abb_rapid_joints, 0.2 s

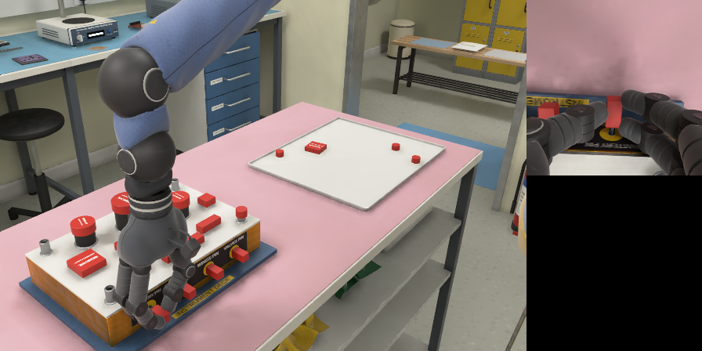R joints 83 0 -111 93 -67 -8 94, 618 208 56, 0 4 -100, 3 100 4, 10, tips 0 -17 176, 15 15 177, -15 15 177. Torso joints 901. Base. Camera 108 608 616, 54 -70 -46, -79 -61 0
MoveAbsJ [83.5,0.2,-111.0,93.0,-67.4,-8.0,94.4], vmax, fine, tool0;
g_MoveTo 9.8;
Set_thumb [0.0,-17.0,175.9];
Set_index [15.2,15.4,177.5];
Set_middle [-15.2,15.0,177.3];
Set_torso [900.9];
Set_base [0.0,0.0,0.0];

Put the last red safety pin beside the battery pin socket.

MoveAbsJ [83.5,0.2,-111.0,92.8,-67.3,-8.1,94.2], vmax, fine, tool0;
g_MoveTo 0.0;
Set_thumb [0.0,-6.0,171.9];
Set_index [15.2,6.4,174.5];
Set_middle [-15.2,6.0,174.3];
Set_base [0.1,0.0,0.0];
